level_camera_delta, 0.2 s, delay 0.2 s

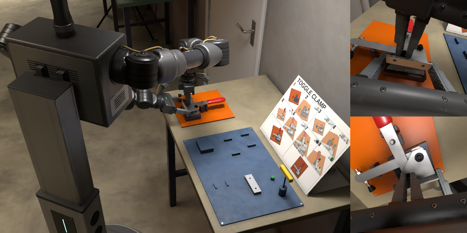R 37 1146 1571, 0 100 0, 10 0 -99, 9. L 22 1163 1554, 88 40 25, 27 0 -96, 85. Camera 2086, -1 62 79, 100 2 0

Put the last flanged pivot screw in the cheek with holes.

R500500500500510500514 L500500500500500500495
